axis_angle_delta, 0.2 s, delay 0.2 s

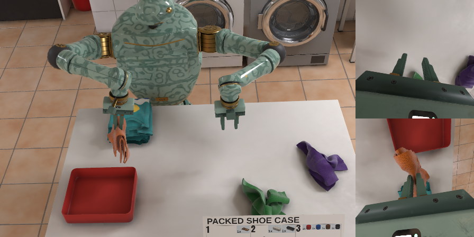R 557 -131 229, 14 -16 -98, 2 -99 17, 9. L 519 291 161, 0 0 -100, -4 100 0, 39. Base. Camera 1760 192 1455, -71 -6 -71, 0 100 -8

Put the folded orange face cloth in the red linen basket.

right position: 3.4 -3.1 -0.5; rotation: 0.22 -0.94 -0.25 2.1; gripper: 0.4
left position: 0.0 0.0 0.0
base: 0.0 0.0 0.0
